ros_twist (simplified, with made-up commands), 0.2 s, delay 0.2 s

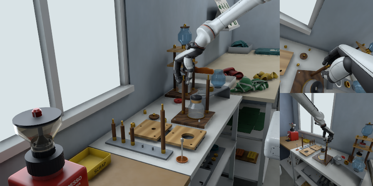R 624 -167 210, 0 -1 -100, 91 -41 0, 22, tips 21 45 177, 34 88 178, 9 89 178, -14 57 94, -31 55 85. Base. Camera 121 1099 593, 50 -81 -31, -86 -51 -5

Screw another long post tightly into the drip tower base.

twist: {linear: {x: -0.002, y: -0.003, z: 0.001}, angular: {x: 0.01, y: 0.01, z: 0.63}}
gripper: {position: 0.022}
thumb: {thumb_x: 0.000, thumb_y: 0.000, thumb_z: 0.000}
index: {index_x: 0.000, index_y: 0.000, index_z: 0.000}
middle: {middle_x: 0.000, middle_y: 0.000, middle_z: 0.000}
ring: {ring_x: 0.000, ring_y: 0.000, ring_z: 0.000}
little: {little_x: 0.000, little_y: 0.000, little_z: 0.000}
cmd_vel: {linear: {x: 0.000, y: 0.000}, angular: {z: 0.00}}
